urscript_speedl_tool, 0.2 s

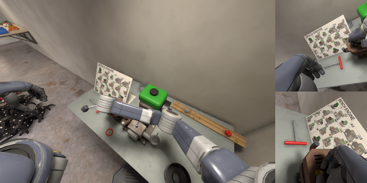R -183 535 336, 0 100 0, -27 0 96, 6, tips 17 32 106, 18 62 108, 6 43 73, -10 40 64, -22 39 58. L -410 309 218, 1 100 0, -25 0 -97, 35, tips 15 -22 124, 21 -72 126, 4 -72 125, -13 -73 121, -28 -74 110. Base. Head 5 47. Camera 721, 0 73 68, 100 0 0

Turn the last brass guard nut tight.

speedl(in_tool([0.003, 0.000, 0.003, 0.02, -0.04, -1.87]), a=5) # right
rq_move(241) # right
set_thumb([0.000, 0.000, 0.000]) # right
set_index([0.000, 0.000, 0.000]) # right
set_middle([0.000, -0.001, 0.006]) # right
set_ring([0.000, 0.000, 0.008]) # right
set_little([0.004, 0.000, 0.007]) # right
speedl(in_tool([-0.002, 0.001, 0.000, 0.00, 0.00, 0.00]), a=5) # left
rq_move(161) # left
set_thumb([0.000, 0.000, 0.000]) # left
set_index([0.000, 0.000, 0.000]) # left
set_middle([0.000, 0.000, 0.000]) # left
set_ring([0.000, 0.000, 0.000]) # left
set_little([0.000, 0.000, 0.000]) # left
set_base([0.000, 0.000, 0.00])
set_head([0.00, 0.00])
